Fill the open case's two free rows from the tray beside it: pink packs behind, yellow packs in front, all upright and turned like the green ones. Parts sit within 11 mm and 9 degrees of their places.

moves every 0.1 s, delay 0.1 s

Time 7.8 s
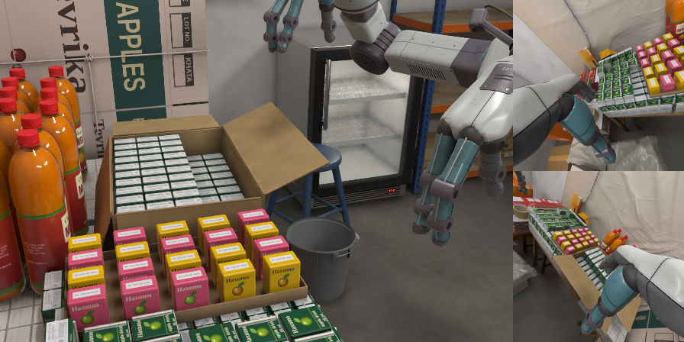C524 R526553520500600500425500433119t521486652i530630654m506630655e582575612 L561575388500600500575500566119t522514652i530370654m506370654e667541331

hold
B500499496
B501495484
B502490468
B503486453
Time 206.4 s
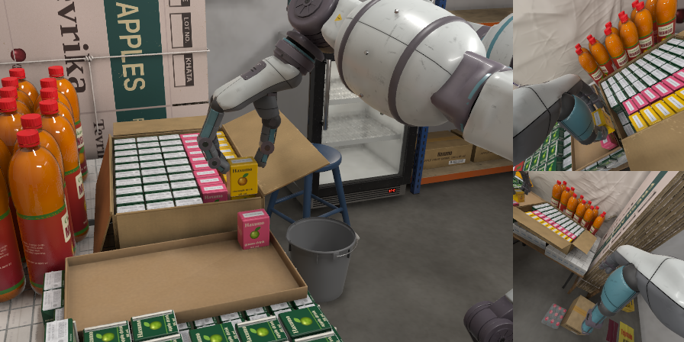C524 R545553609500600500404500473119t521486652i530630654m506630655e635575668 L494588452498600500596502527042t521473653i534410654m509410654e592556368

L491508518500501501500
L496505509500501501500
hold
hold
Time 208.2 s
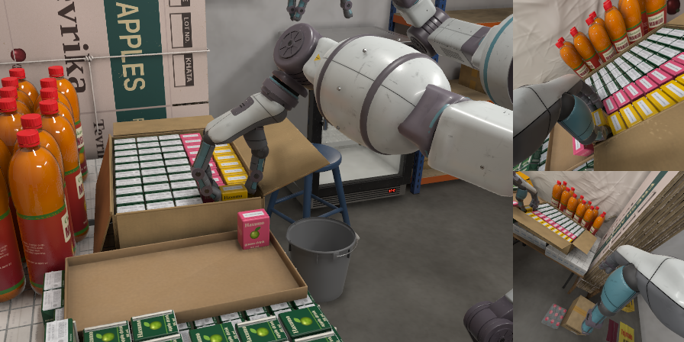C524 R545553609500600500404500473119t521486652i530630654m506630655e635576668 L491605460498600499597502526043t521473653i534410654m509410654e586563375

hold
Lt500501500i500499500m500499500
Li500499500m500499500
Lt500503500i500497500m500497500
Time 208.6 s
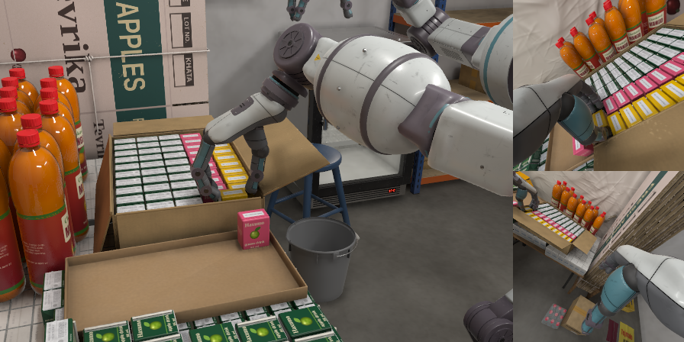C524 R545553609500600500404500473119t521486652i530630654m506630655e635576668 L491605460498600499597502526045t521475653i534409654m509409654e586563375

hold
Li500499500
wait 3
L500499500t501501500
L500493500
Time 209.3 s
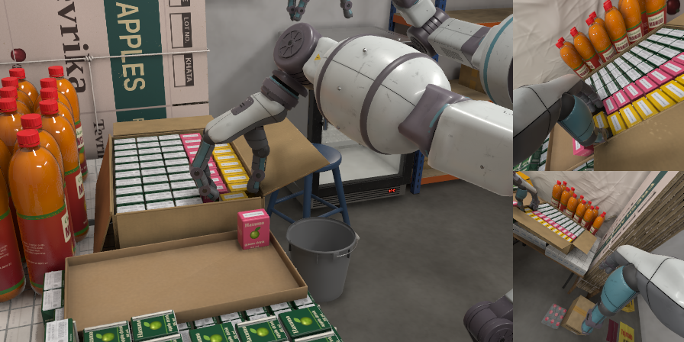C524 R545553609500600500404500473119t521486652i530630654m506630655e635576668 L491605460498600499597502526051t521477653i534407654m509406654e586563375

L500487499
L502483495500499500500
L505482489
L510488478500499500500
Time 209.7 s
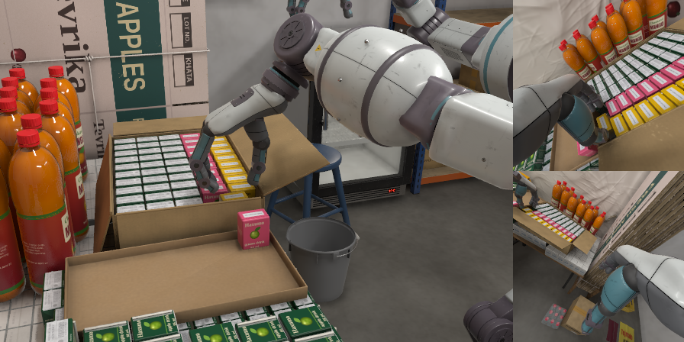C524 R545553609500600500404500473119t521486652i530630654m506630655e635576668 L491599459498600499596502527051t522478653i534407654m509406654e587561373

L515496470500498500500e521496476
L520500470500498501500
L521501476500498501500
L516508485
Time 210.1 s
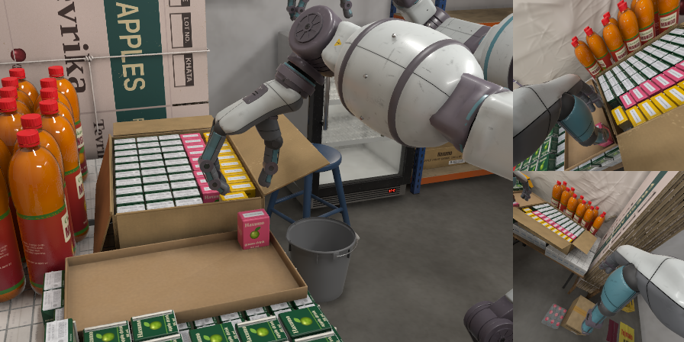C524 R545553609500600500404500473119t521486652i530630654m506630655e636575668 L498597447497600499596503529051t522478653i534407654m509406654e596561363

L509511493500499499500
L503509498
L500504499
hold
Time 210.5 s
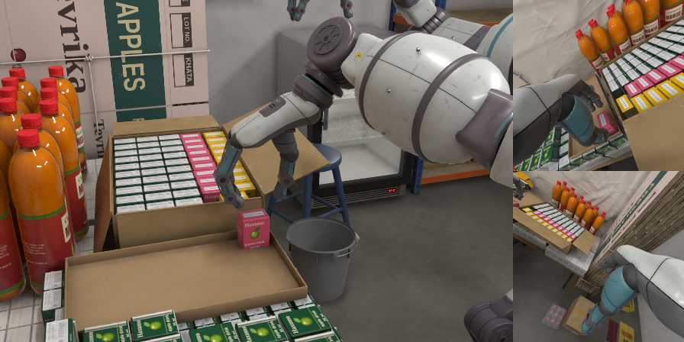C524 R545553609500600500404500473119t521486652i530630654m506630655e636575668 L502600444497600499595503530051t522478653i534407654m509406654e598563361

hold
L497508499
L493517498
L494520498
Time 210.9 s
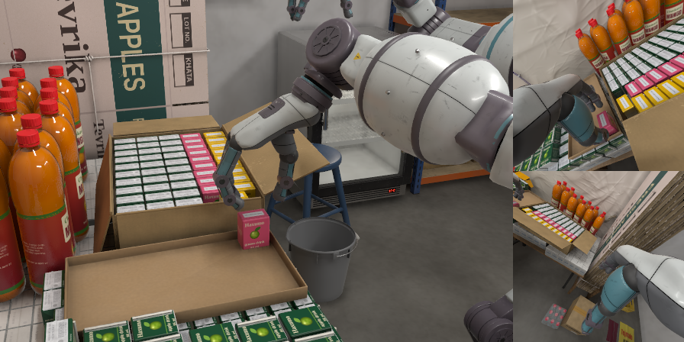C524 R545553609500600500404500473119t521486652i530630654m506630655e636575668 L502601444497600499595503530051t522478653i534407654m509406654e598563361

L498517500500500501500e501507498
L501510500e501502499
L501502500
hold
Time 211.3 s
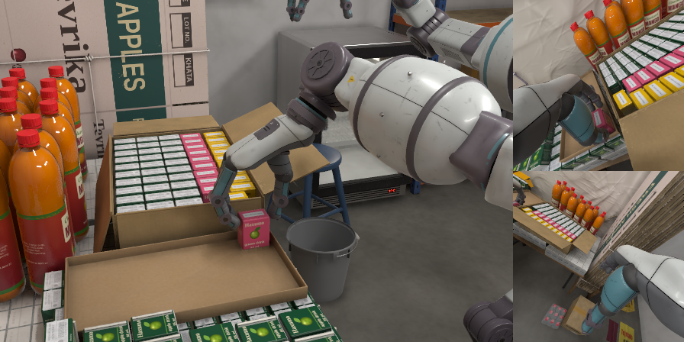C524 R545553609500600500404500473119t521486652i530630654m506630655e635576668 L500609443497600499595503531051t522478653i534407654m509406654e598567361

hold
hold
hold
Lt500496500i500503500m500503500
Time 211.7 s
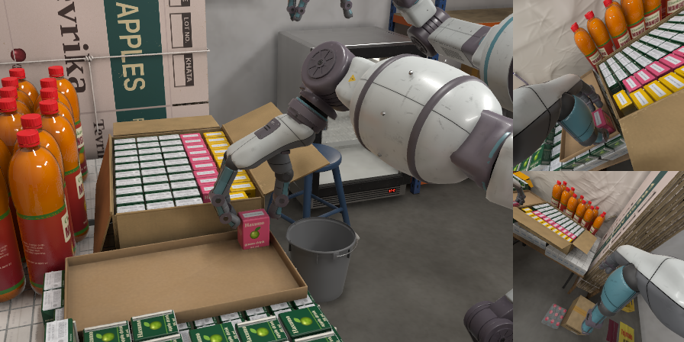C524 R545553609500600500404500473119t521486652i530630654m506630655e635575668 L500608443497600499595503530051t522478653i534407654m509406654e598566361

Lt500495500i500504500m500505500
Lt500495500i500504500m500505500
Lt500496500i500501500m500505500
Lt500498500m500501500
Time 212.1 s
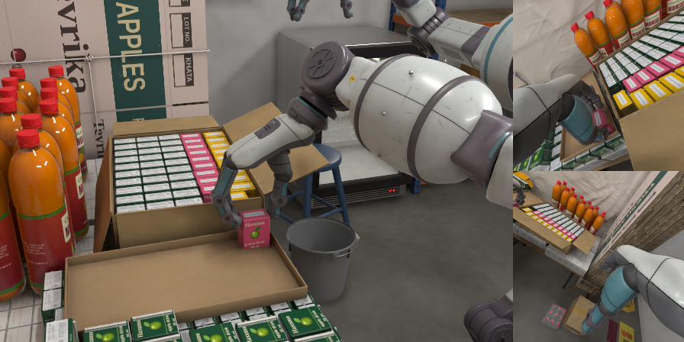C524 R545553609500600500404500473119t521486652i530630654m506630655e635575668 L500608443497600499595504530044t522474653i534410654m509410655e598566361

Lt500494499i499502500m500502499
Lt500491498i499504499m500503498
hold
Lt500491498i500505499m499505499
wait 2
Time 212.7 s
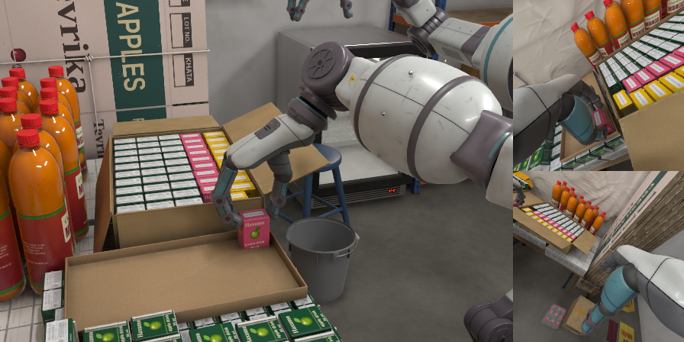C524 R545553609500600500404500473119t521486652i530630654m506630655e635575668 L500608443497600499595503530042t521473653i534410654m509410654e598566361

L500490500m500505499
L500479500
L500468500
L499462502500500501500e498479504
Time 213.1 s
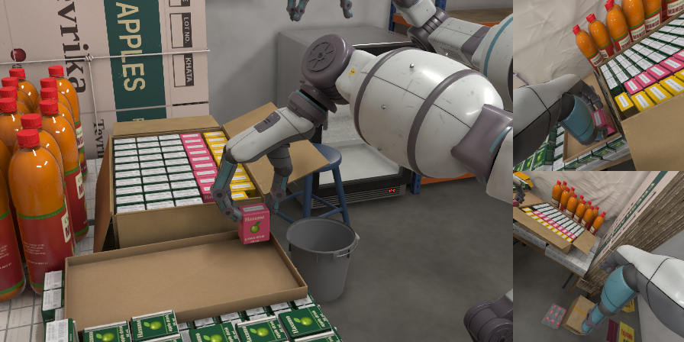C524 R545553609500600500404500473119t521486652i530630654m506630655e635575668 L500603443497600499595503530042t521473653i534410654m509410654e598563361

L491462510498501506500
L482469519496502512500
L473484527496503514500
L469496529496503514500e480500522
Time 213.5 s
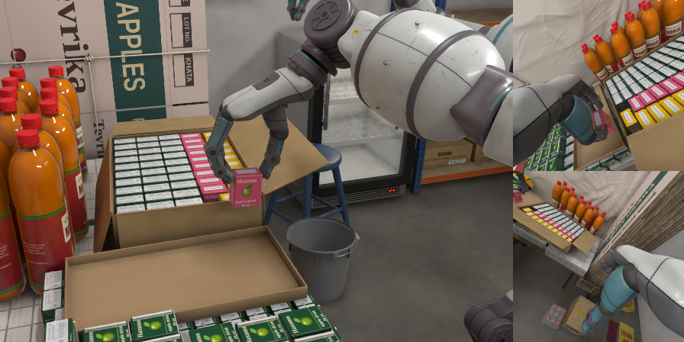C524 R545553609500600500404500473119t521486652i530630654m506630655e635575668 L494588448485599496595515528042t521473653i534410654m509410654e593557367

L473504524496502512500e483503519
L482506517498502509500e490505511
L491504509499501505500
hold
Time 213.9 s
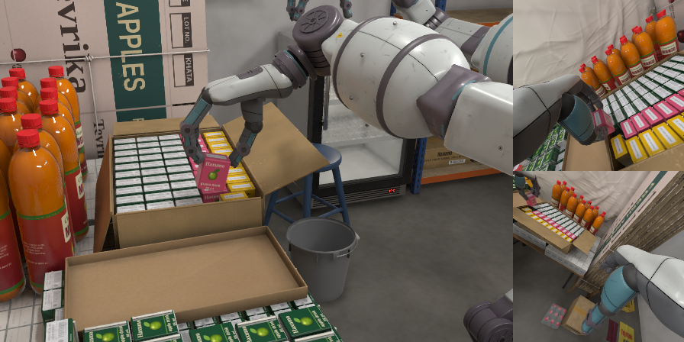C524 R544553609500600500404500473119t521486652i530630654m506630655e635575668 L484589458471595492592530524042t521473653i534410654m509410654e588559373

hold
hold
hold
hold
L500510500
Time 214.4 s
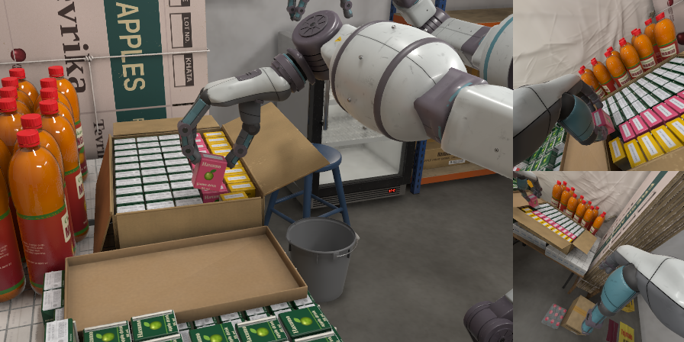C524 R545553609500600500404500473119t521486652i530630654m506630655e635575668 L483589458470595492592531524042t521473653i534410654m509410654e588559373

L500518500
L503516500
L507505501
L512500503501500498500
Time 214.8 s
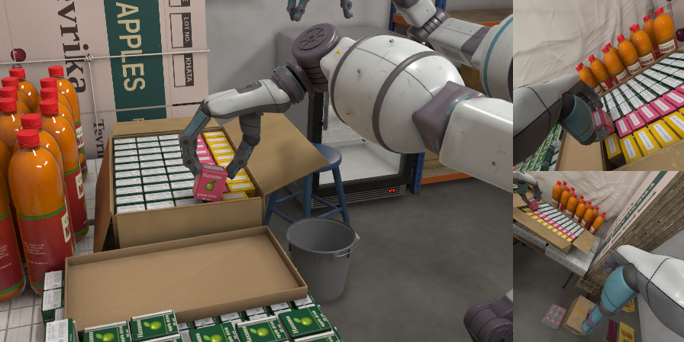C524 R545553609500600500404500473119t521486652i530630654m506630655e635575668 L484595458470595492592531524042t521473653i534410654m509410654e588562372

L513500504502500494500e500495501
L503501501503500489500e496493506
L491503497504500485500
L487510497504500485500
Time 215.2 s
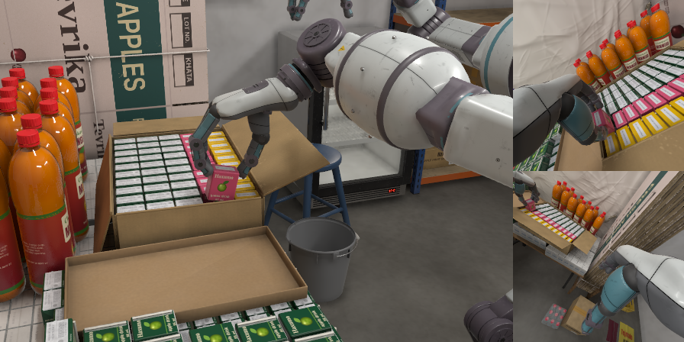C524 R545553609500600500404500473119t521486652i530630654m506630655e635575668 L488595459478597495594523525042t521473653i534410654m509410654e588561372

L490516498503500488500
L494518501502500493500
L497516503501500497500e495505506
L499510503
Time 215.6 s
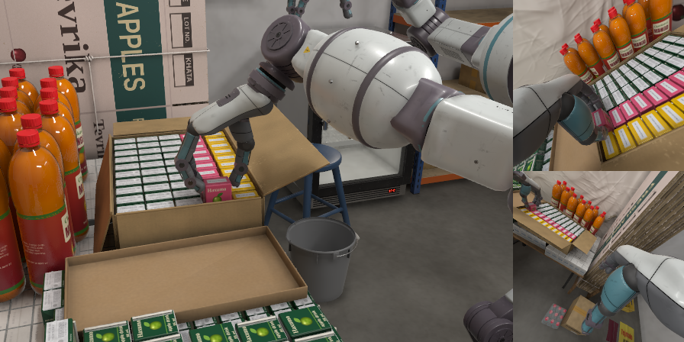C524 R544553609500600500404500473119t521486652i530630654m506630655e635575668 L484601459496600499597504526042t521473653i534410654m509410654e585563376

hold
hold
hold
Lt501496500i500502500m500503500
Lt499500500i500501500m500501500
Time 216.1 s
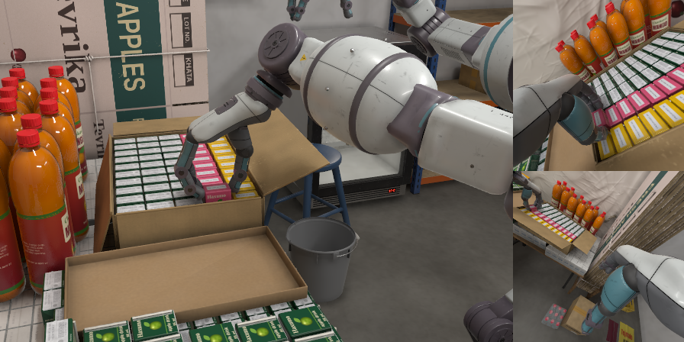C524 R545553609500600500404500473119t521486652i530630654m506630655e635575668 L484604459496600499597504526043t521474653i534410654m509410655e584564377

Lt500501500i500499500m500499500
hold
Lt500500499i500498500m500499500
Lt500501500m500499500
Lt500503500i500498500m500497500
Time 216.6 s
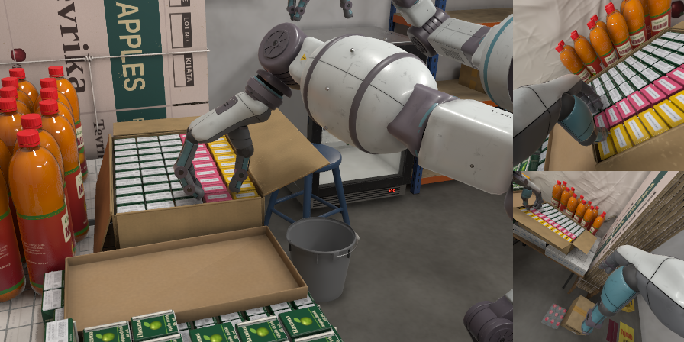C524 R545553609500600500404500473119t521486652i530630654m506630655e635575668 L484604459496600499597504526046t521475653i534408654m509409655e584564377

Li500498500
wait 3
Lt500501500
L500496500
L500490500
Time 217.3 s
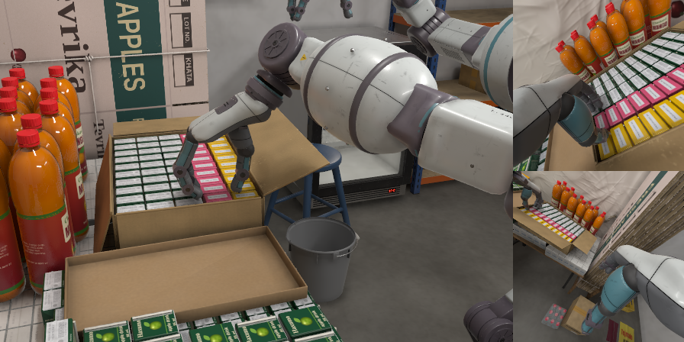C524 R545553609500600500404500473119t521486652i530630654m506630655e635575668 L484604459496600499597504526051t521477653i534406654m509406655e584563377

L500481500
L500472500
L504464501e500480503
L510459503e502474502
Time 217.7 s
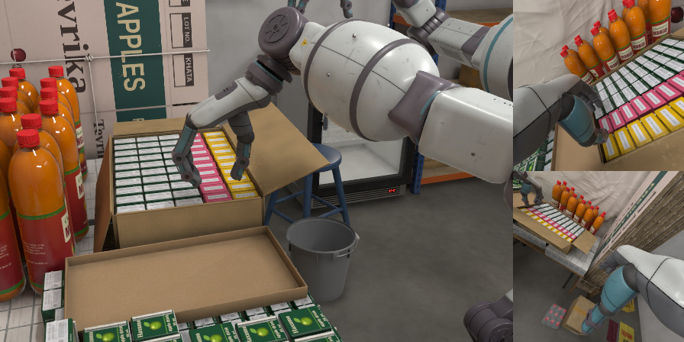C524 R545553609500600500404500473119t521486652i530630654m506630655e635575668 L484596459496600500597504526051t521478653i534406654m509406655e584560378

L519457505
L528461507
L536469508
L541476510e509484493
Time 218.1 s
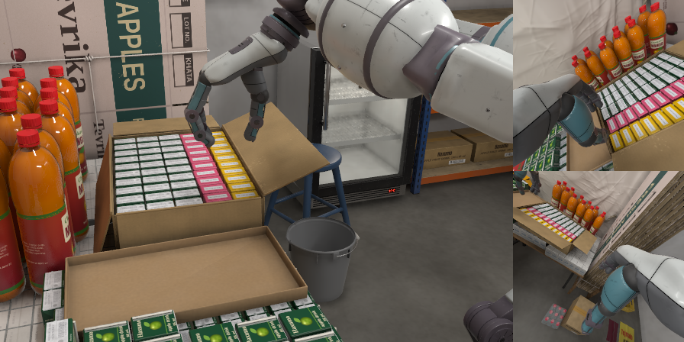C524 R545553609500600500404500473119t521486652i530630654m506630655e635575668 L494577462496600500597504526051t521478653i534406654m509406655e587549376

L542482511e509486493
L541486511e507487496
L536491509
L528493508
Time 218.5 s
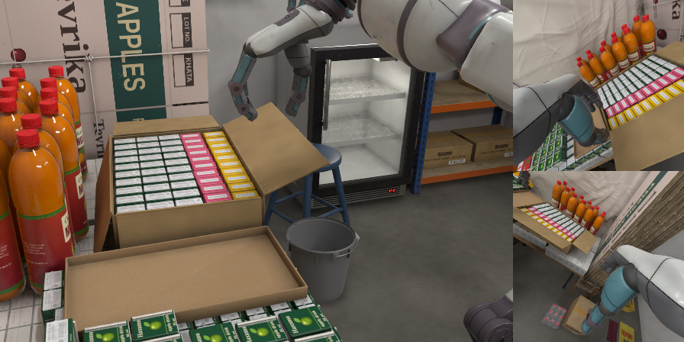C524 R545553609500600500404500473119t521486652i530630654m506630655e635575668 L511569466495600500597505526051t521478653i534406654m509406655e591544373

L518498505
L507499502
hold
hold
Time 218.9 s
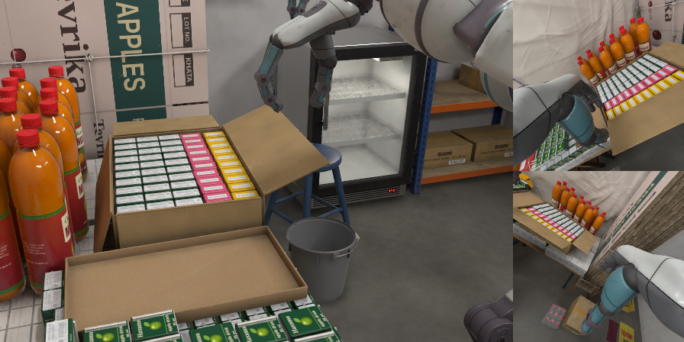C524 R545553609500600500404500473119t521486652i530630654m506630655e635575668 L518568468496600500597504526051t521478653i534406654m509406655e591544373

hold
hold
hold
hold
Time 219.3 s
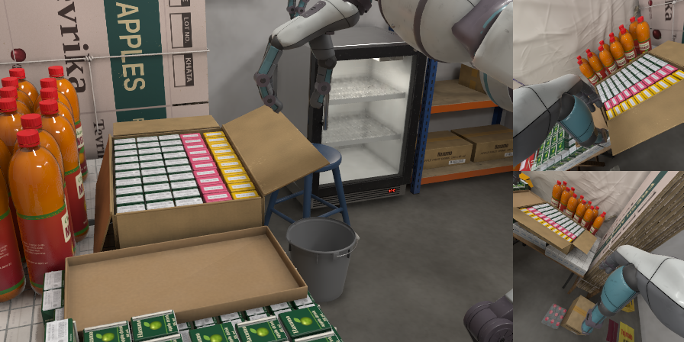C524 R545553609500600500404500473119t521486652i530630654m506630655e635575668 L518568468496600500597504526051t521478653i534406654m509406655e591544373

hold
hold
hold
hold
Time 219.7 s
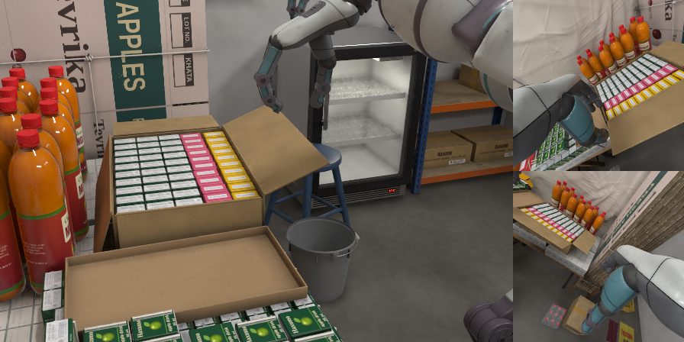C524 R545553609500600500404500473119t521486652i530630654m506630655e635575668 L518568468496600500597504526051t521478653i534406654m509406655e591544373

hold
hold
hold
hold
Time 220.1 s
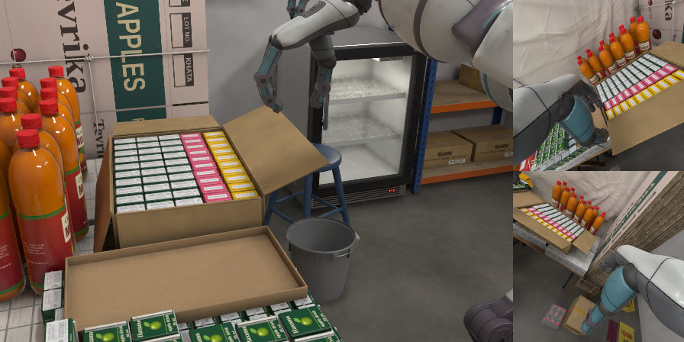C524 R545553609500600500404500473119t521486652i530630654m506630655e635575668 L518568468496600500597504526051t521478653i534406654m509406655e591544373

done
